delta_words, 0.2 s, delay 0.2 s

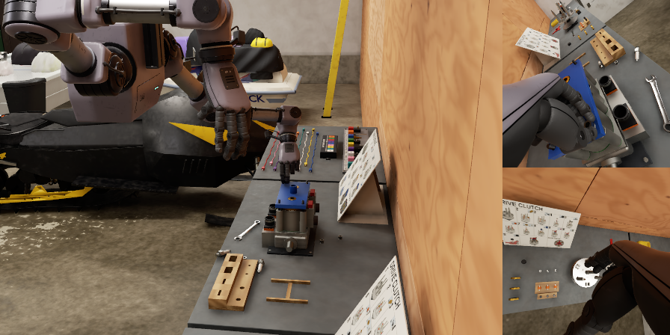R -67 301 1055, -36 89 29, 62 46 -64, 96, tips 15 -12 123, 26 105 124, 5 106 125, -16 106 122, -40 102 103. L 108 764 2016, 1 100 1, 5 -1 100, 5, tips 16 -38 123, 22 -59 125, 5 -58 124, -12 -43 55, -28 -40 51. Base. Camera 1753, -1 33 94, 100 2 0

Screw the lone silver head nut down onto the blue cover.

R right 0 tipaway 0t500500500 L right 1 near 1 cw 26 open 3t501502500i500499499m500499500r500501501l500500500 B500500500
